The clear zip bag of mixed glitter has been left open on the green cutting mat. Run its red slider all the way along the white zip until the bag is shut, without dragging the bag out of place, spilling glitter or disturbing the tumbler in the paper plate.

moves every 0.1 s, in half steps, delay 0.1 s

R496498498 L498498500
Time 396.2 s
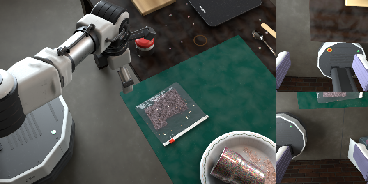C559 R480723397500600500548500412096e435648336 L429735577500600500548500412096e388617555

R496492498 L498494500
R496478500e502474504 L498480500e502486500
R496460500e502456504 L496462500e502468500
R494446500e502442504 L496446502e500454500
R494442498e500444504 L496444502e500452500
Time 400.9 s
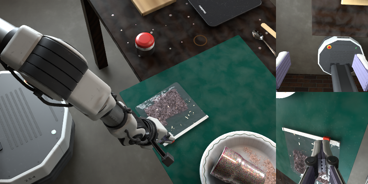C559 R513772375547585525432553448000e459652357 L429720577500600500548500412096e388602555

R506516508
hold
R498500502
hold
hold
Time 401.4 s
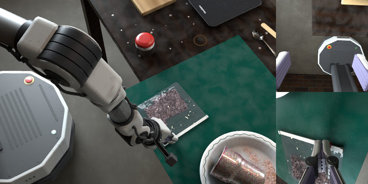C559 R515776376547585525432553449000e463656364 L429720577500600500548500412096e388602555

hold
hold
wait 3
R498502500
hold
R498504500
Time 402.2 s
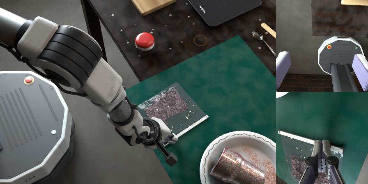C559 R515776376547585525432553449000e464656364 L429720577500600500548500412096e388602555

hold
R502504504
R506506506
R514506512
R521506515
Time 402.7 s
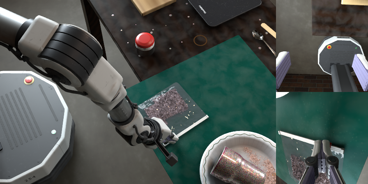C559 R516777377547585525432553449000e464656365 L429720577500600500548500412096e388602555

R529506521
R533506523
R533506525
R533506523
R533506523
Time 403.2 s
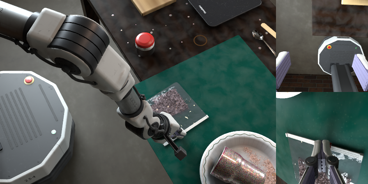C559 R522777381547585525432553449000e467658372 L429720577500600500548500412096e389602555

R533506523
R535506525
R533506525
R533506525
R531506523
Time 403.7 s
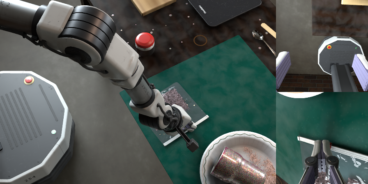C559 R530777387547585525432553449000e470660380 L429720577500600500548500412096e388602555

R533506523
R533508523
R531508521
R525506519
R518506513
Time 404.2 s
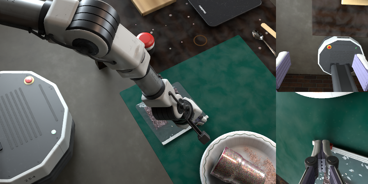C559 R537777392547585525432553449000e472663387 L429720577500600500548500412096e388602555

R514506512
R512508510
R510508508
hold
hold
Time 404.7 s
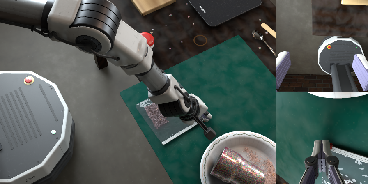C559 R541777394547585525432553449000e473665390 L429720577500600500548500412096e388602555

hold
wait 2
R500502502
R496496500
R494486498
R490472494500500500540
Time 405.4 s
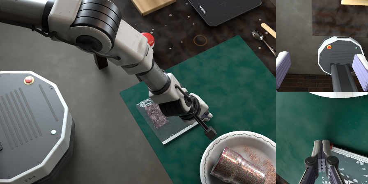C559 R541776395547585525432553449000e473665390 L429720577500600500548500412096e388602555

R484446489500500498540
R475424485500500498540
R465408479500500500540
R459402477500500500540
R461416481500500500540
